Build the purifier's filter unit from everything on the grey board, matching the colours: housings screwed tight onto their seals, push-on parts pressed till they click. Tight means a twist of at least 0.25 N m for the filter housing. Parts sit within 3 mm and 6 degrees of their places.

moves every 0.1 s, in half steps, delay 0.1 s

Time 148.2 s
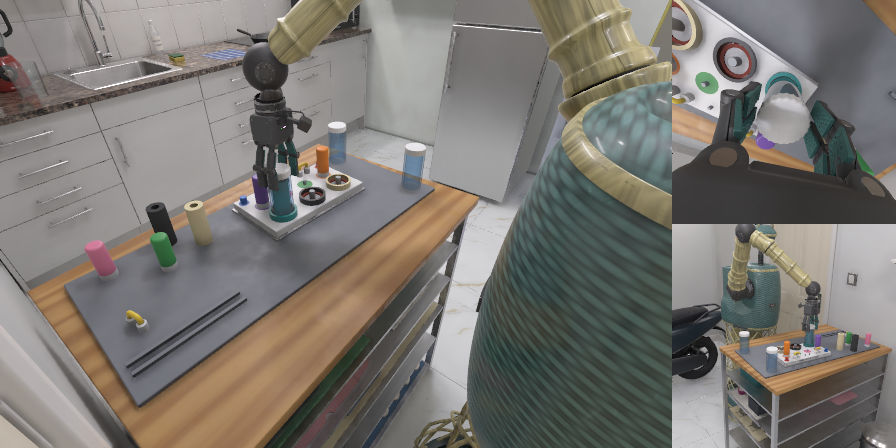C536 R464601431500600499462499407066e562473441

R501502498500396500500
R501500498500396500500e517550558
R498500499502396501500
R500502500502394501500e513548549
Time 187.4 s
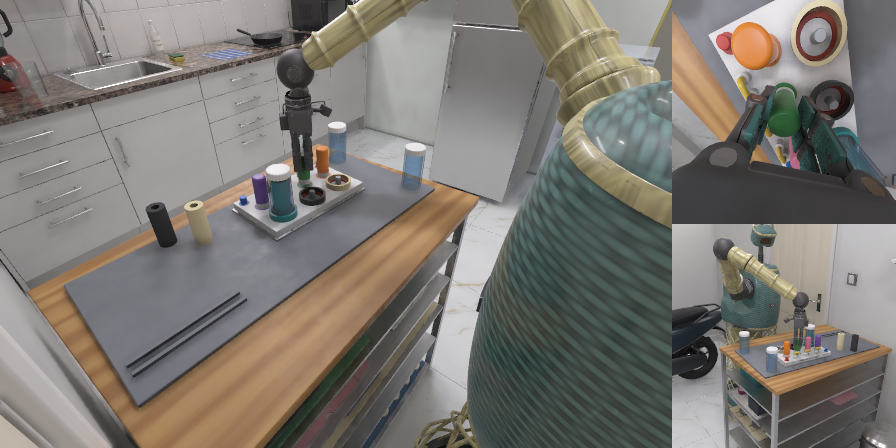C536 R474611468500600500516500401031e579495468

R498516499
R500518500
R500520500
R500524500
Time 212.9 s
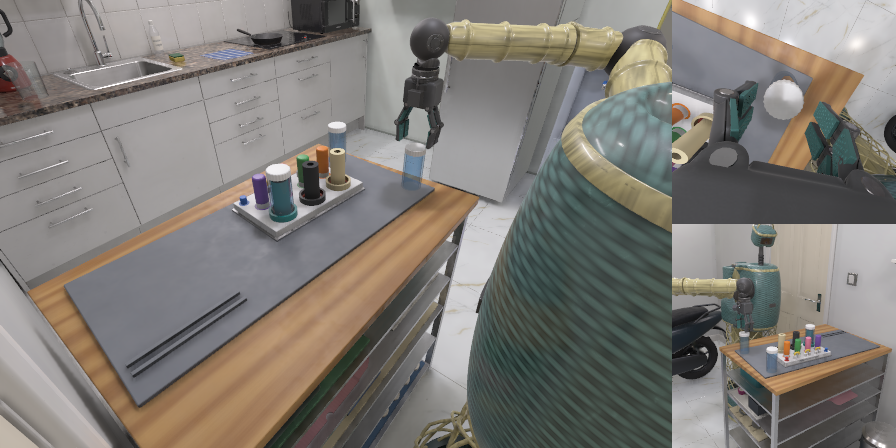C536 R550597474500600501581501441074e670550477

R503504504
R500500500
hold
hold
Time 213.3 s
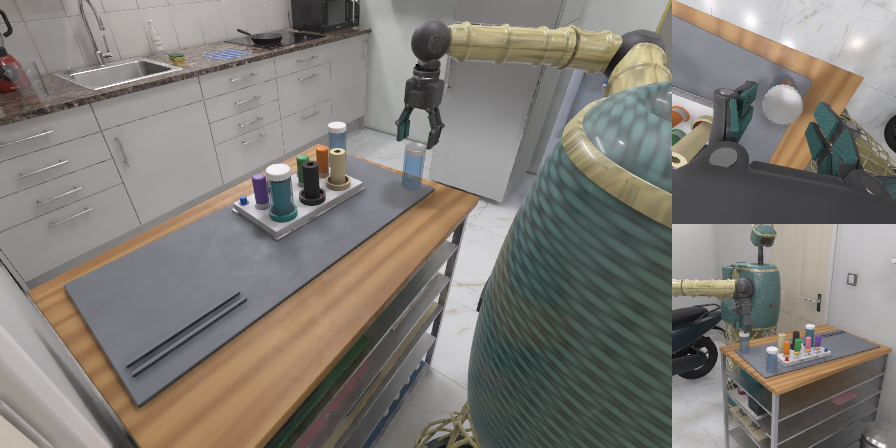C536 R551598475499600500581501441074e671551477

hold
R498512499
R496524498499500497500e495506504
R496536498e495520506
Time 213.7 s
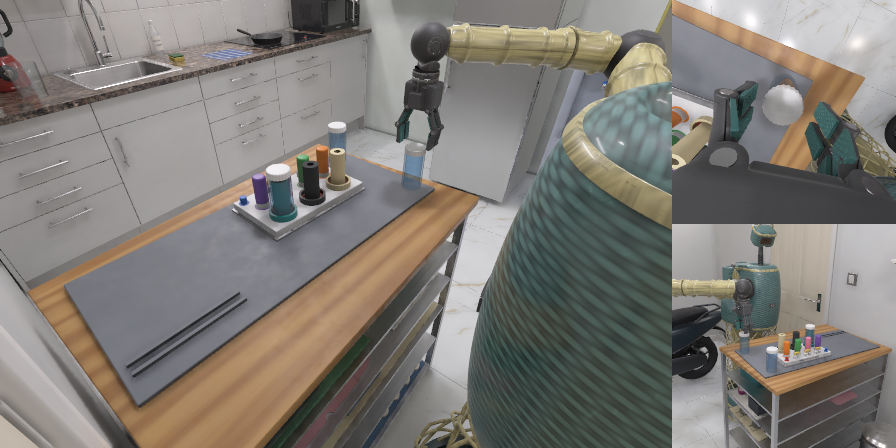C536 R550600475500600500581500441074e671551478

R498544499e500528504
R500540500e501526503
R501526498
R499512497
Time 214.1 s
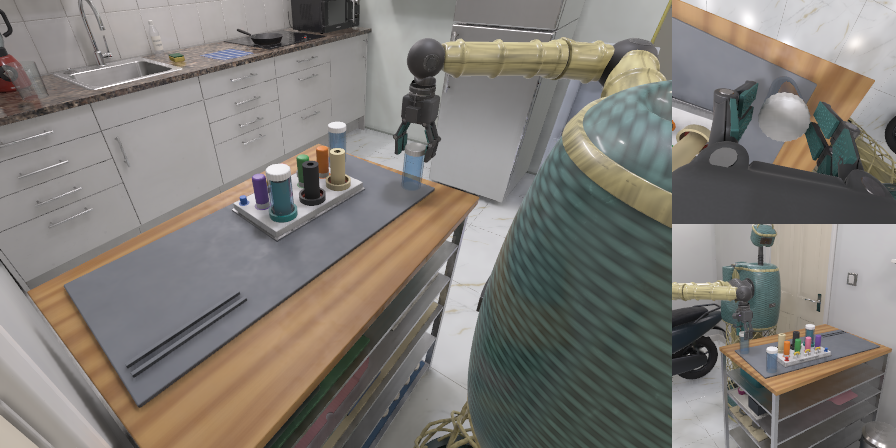C536 R550609475501600500581499441074e670556479

hold
R499498497
R499498497500500500471
hold
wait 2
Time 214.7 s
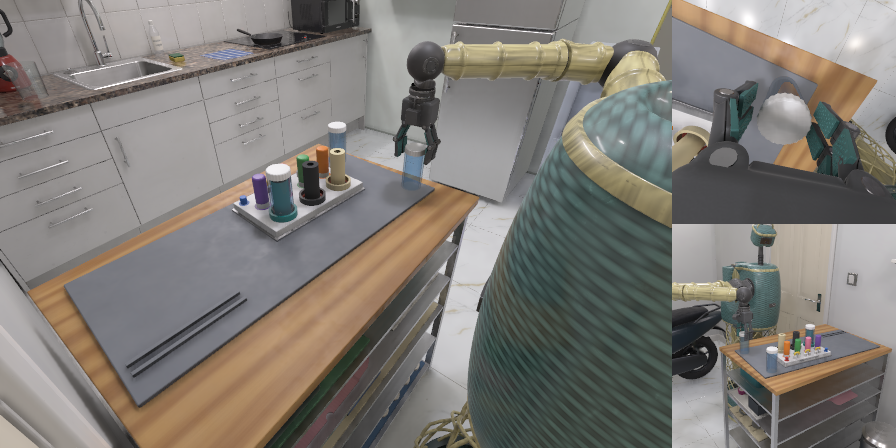C536 R550609475501600500581499441074e670556479

R500500500
hold
hold
hold
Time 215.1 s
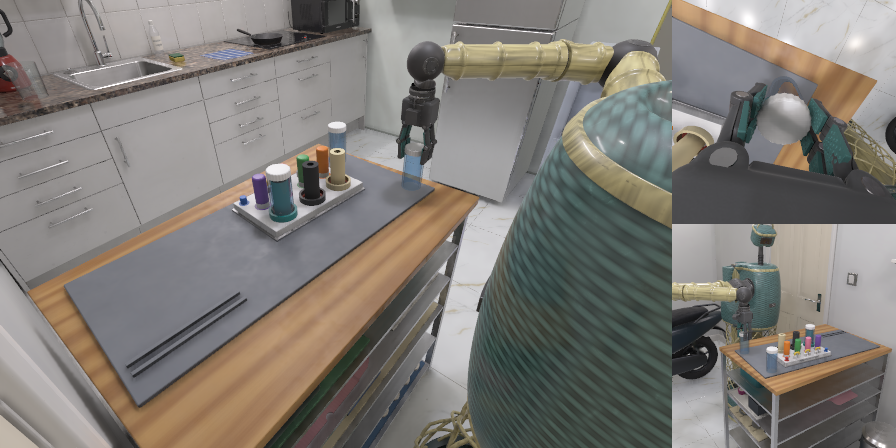C536 R550609475501600500581499441054e670557479

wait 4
R497498496
R496496494
hold
hold
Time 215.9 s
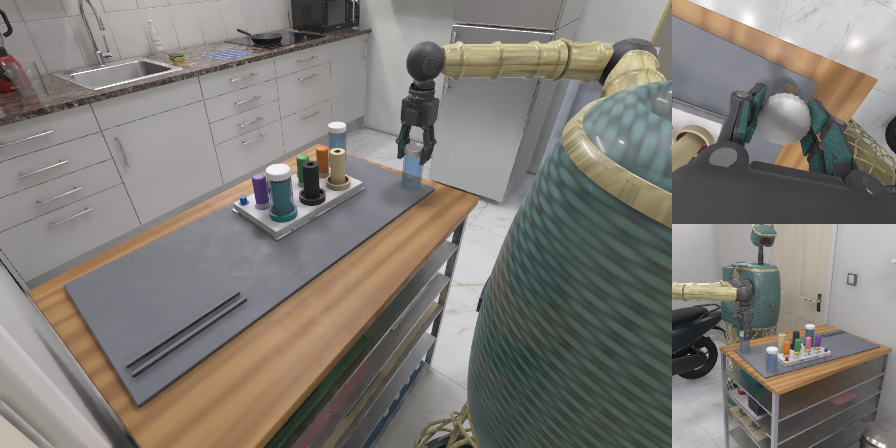C536 R550609474501600500581499441054e670556479

hold
R498486499
R496470498e496502503
R488448496500496500500e491484504
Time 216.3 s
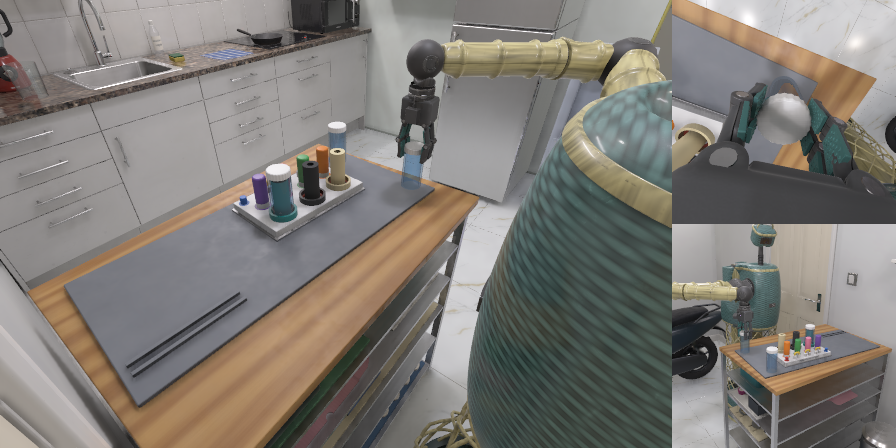C536 R550607474501600500581499441054e669555479

R476434494500490500500e477452506
R455422491500484500500e456414507
R439420487500480500500
R427426485500474500500
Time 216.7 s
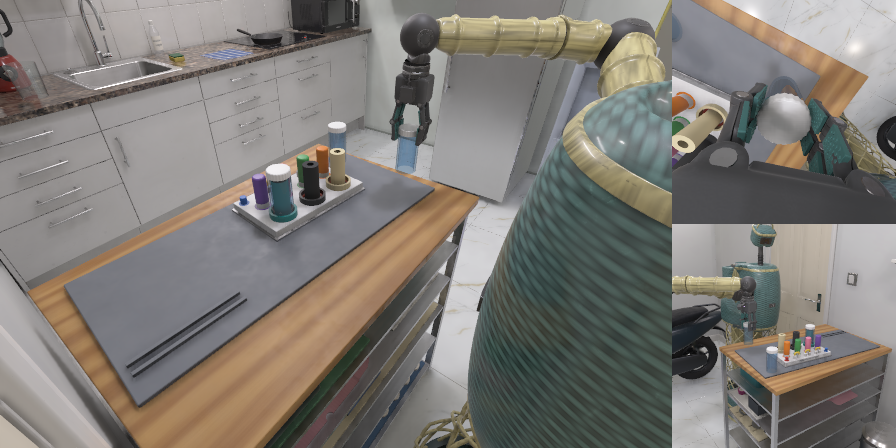C536 R543593473501600500586499449054e664546480

R421434484500472500500
R417440487502470501500
R413446485501470503500
R410452483499468502500e414434497
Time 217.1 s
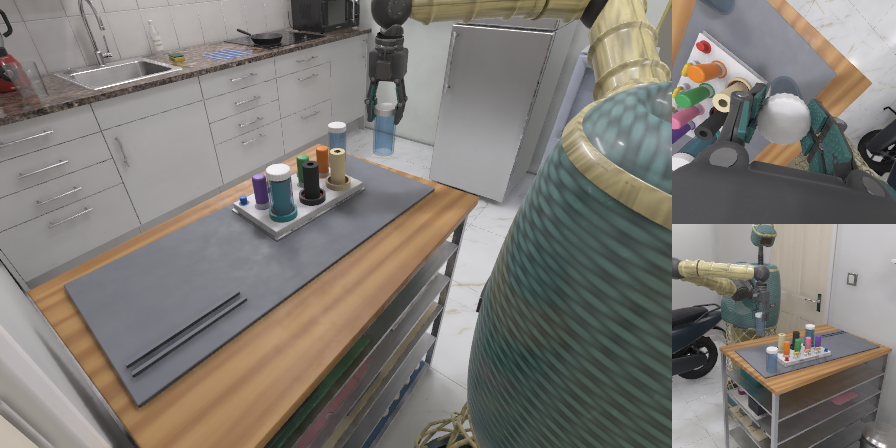C536 R525579470501600500595499468054e647523480

R407458484499468502500e411446498
R409468485499468502500e413444490
R415480486501470503500e420450486
R434500489501476503500
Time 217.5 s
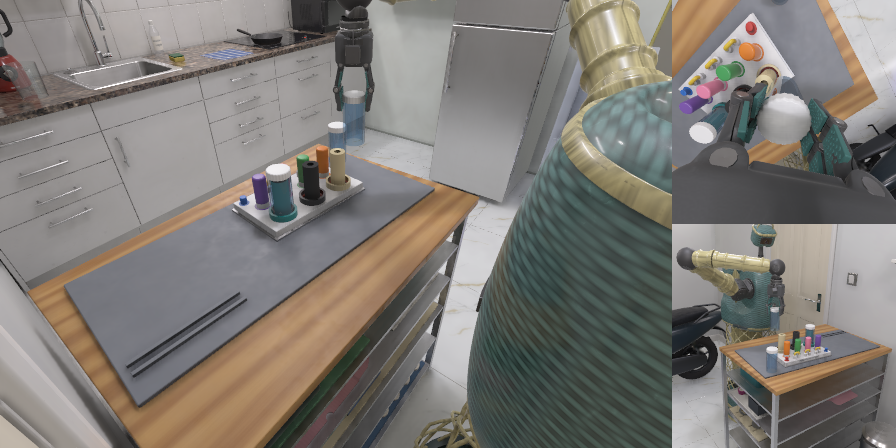C536 R505571467501600499600499492054e627509479

R456518493502482501500
R479526498
R496526500
R501514498499500502500
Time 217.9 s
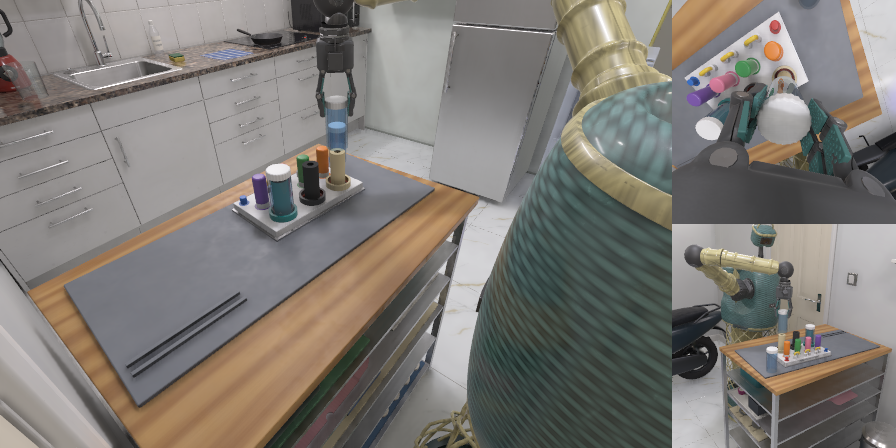C536 R497575466501600500600499503054e616505478

hold
hold
hold
R503510504
R503524508
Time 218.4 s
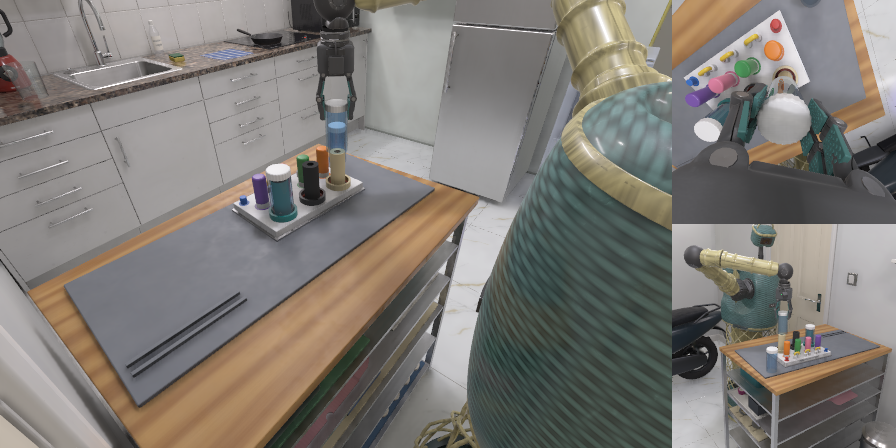C536 R497576466500600500600500503054e616506478

R502548505
R500568500e493524514
R500576500e490528515
R500566500e492524512
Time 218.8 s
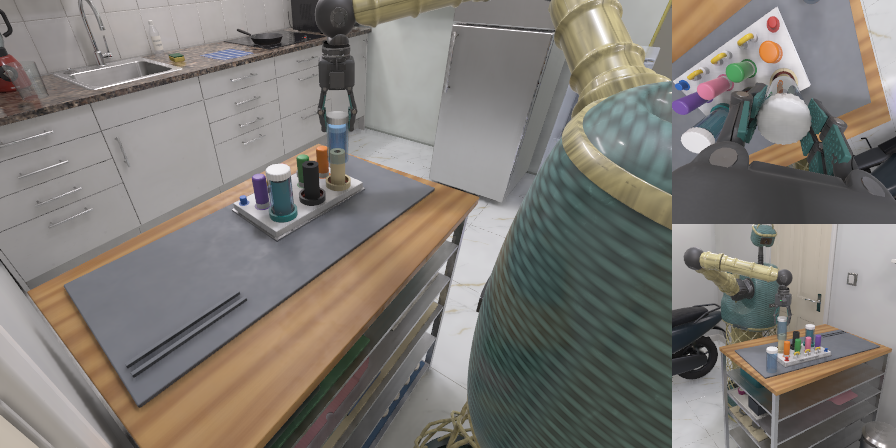C536 R498586467500600500600500503054e616509480

R501550498
R499530497
R499514497
hold
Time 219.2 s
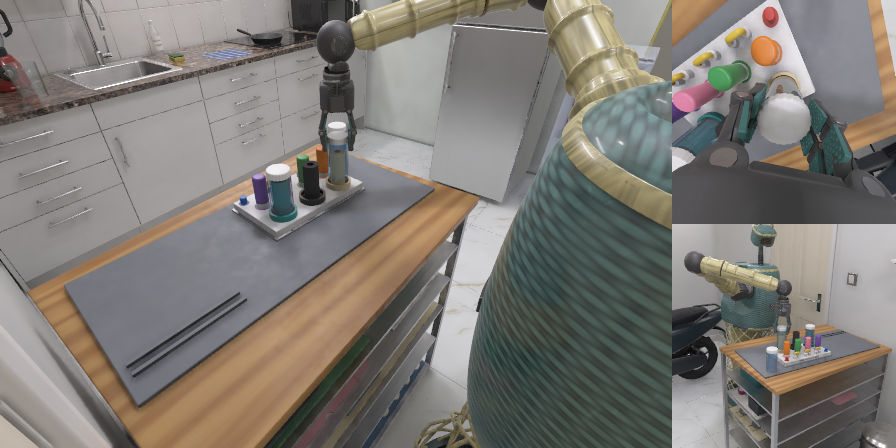C536 R498598467500600500600500503054e614513482

hold
hold
R500498500
R500500500
R501502498
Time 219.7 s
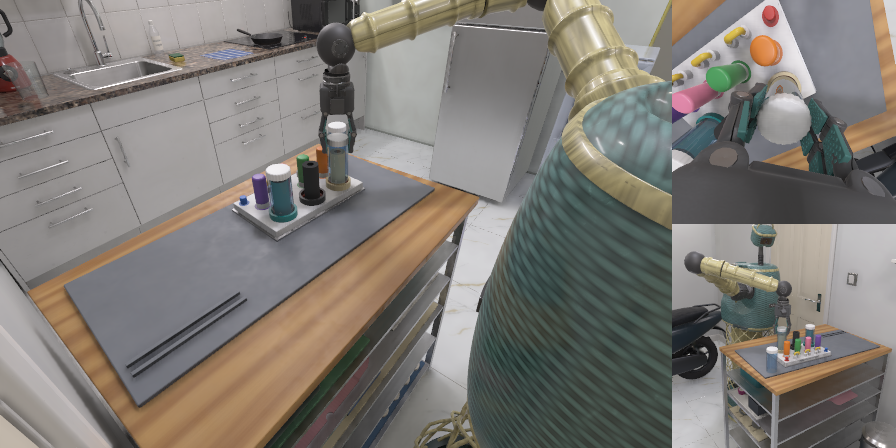C536 R498598467500600500600500503054e614513482

R501504498
R501508498
R500510500
R498510499
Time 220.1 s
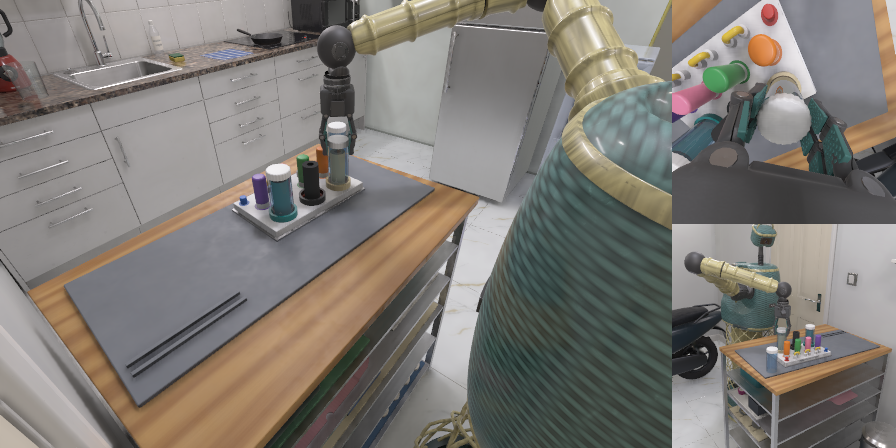C536 R498600467500600500600500503054e614513482

R500498500
hold
hold
hold
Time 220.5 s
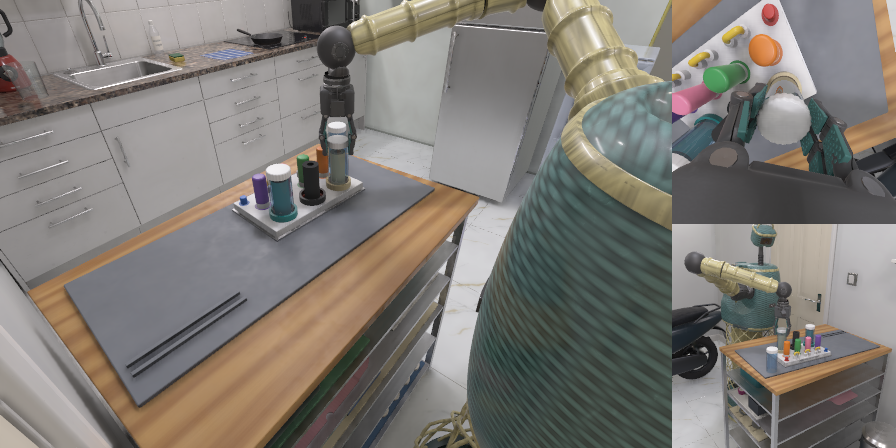C536 R498600467500600500600500503054e614513482

hold
hold
R500498500500544500500
R500498500500588500500e495478488
R500498500500604500500
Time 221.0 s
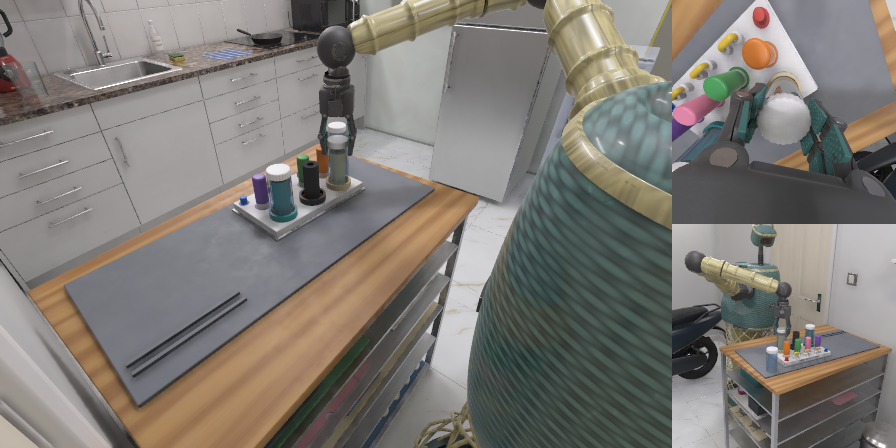C536 R498600467500600500598500481054e613512482

R500498500500604500500e494472486
R500498500500604500500
R500498500500604500500e490468484
R500498500500604500500
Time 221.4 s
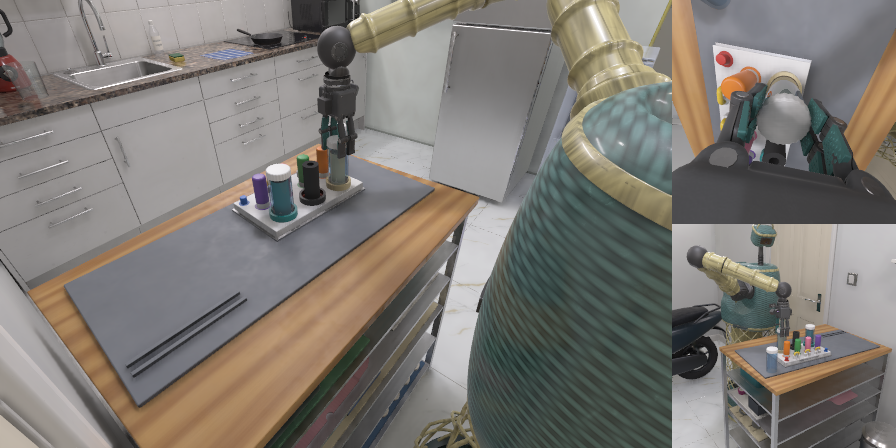C536 R498600467500600500556500417054e612506478

R500498500500604500500e489464478
R500498500500604500500
R500498500500604500500e484460474
R500498500498604499500
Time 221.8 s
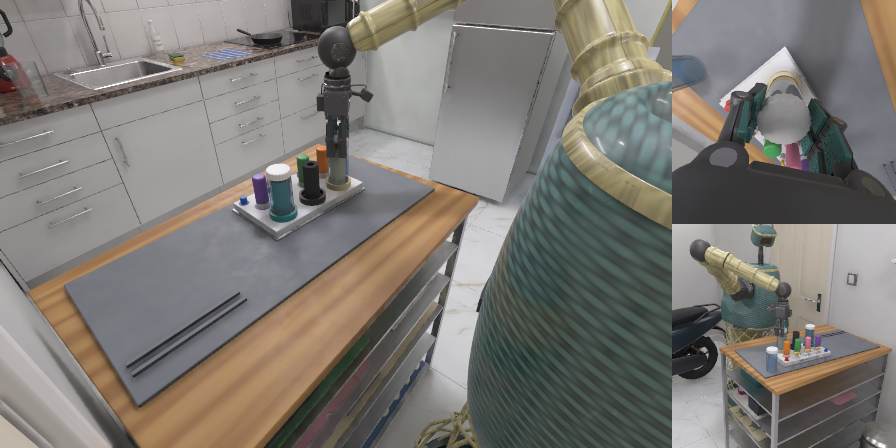C536 R498600467499600500480500402054e610498474

R500498500498604499500e480458469
R500498500498604499500
R500498500500602500500e476454463
R500498500500604500500
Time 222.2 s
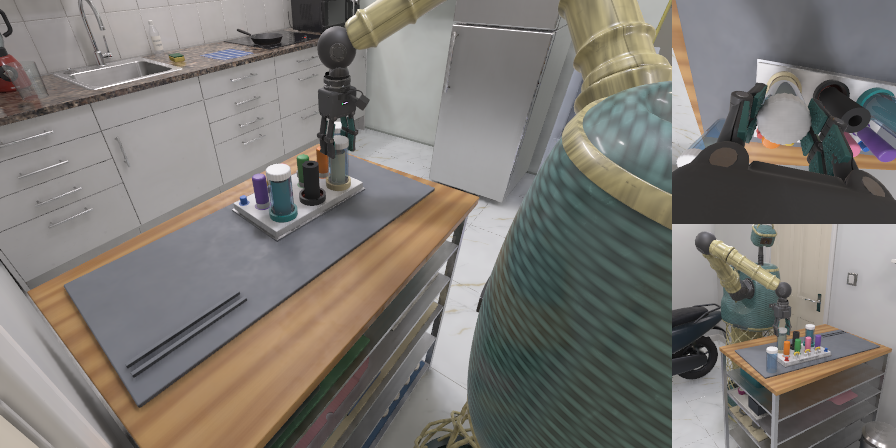C536 R498600467500600500417500445054e606488467

R500498500500604500500e470450453
R500498500500606500500
R500498500500604500500e463450445
R500498500500602500500e459452443
